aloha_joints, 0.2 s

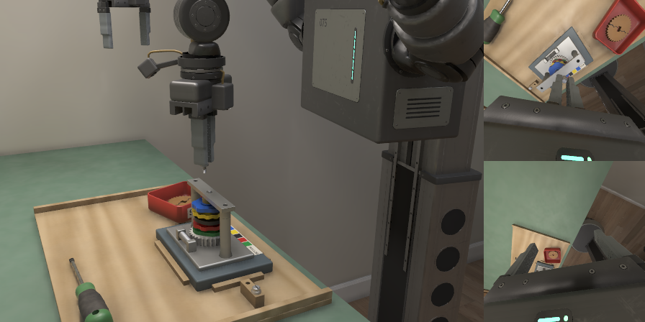R joints 144 19 -136 94 -64 48 -159, 530 -241 1168, 0 0 -100, -71 -70 0, 110. L joints 122 29 -113 122 -70 21 140, 448 198 1021, 0 0 -100, -66 -76 0, 10. Torso joints 707. Camera 589 906 1239, -26 -92 -30, -96 27 0
[2.135, 0.502, -1.968, 2.130, -1.220, 0.359, 2.448, 0.09, 2.516, 0.338, -2.377, 1.647, -1.109, 0.840, -2.779, 1.00, 0.707]

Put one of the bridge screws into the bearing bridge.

[2.082, 0.423, -1.943, 2.091, -1.211, 0.322, 2.657, 0.00, 2.516, 0.338, -2.375, 1.648, -1.109, 0.841, -2.777, 1.00, 0.707]
